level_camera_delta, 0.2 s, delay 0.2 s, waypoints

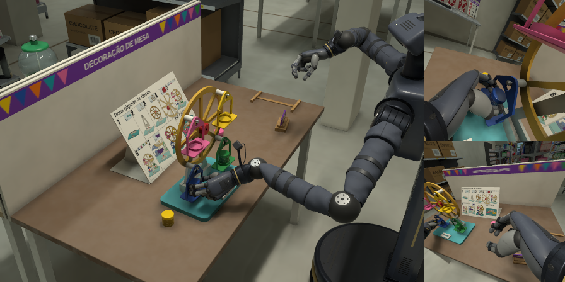R 351 735 1616, -39 73 -56, -87 -10 48, 20, tips 15 29 124, 24 64 126, 6 64 125, -10 40 66, -21 39 59. L -53 956 1209, -76 45 47, 53 0 85, 36, tips 16 -20 125, 24 -71 125, 6 -70 125, -10 -43 56, -22 -42 51. Base. Camera 1049, 0 54 84, 100 0 0

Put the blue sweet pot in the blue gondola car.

R500500500500499501501t500500500i500501500m500500500r500500499l500500500 L501497500500499503485t499487498i499505499m500505499r500500500l501500501 B500500500
